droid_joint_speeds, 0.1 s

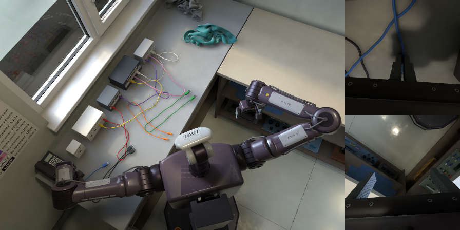R joints 3 120 4 135 -72 26 139, 329 -335 234, 0 0 -100, 0 100 0, 110. L joints 5 108 -56 92 -38 16 37, 254 618 15, 0 -1 -100, 80 61 0, 3. Torso joints 706. Base. Camera -211 77 1561, 43 -2 -90, -23 -97 -8

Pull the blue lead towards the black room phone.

[0.00, 0.00, 0.00, 0.00, 0.00, 0.00, 0.00, 0.00, 0.00, 0.00, 0.00, 0.00, 0.00, 0.00, 0.00, 0.81, 0.000, 0.000, 0.000, 0.00]
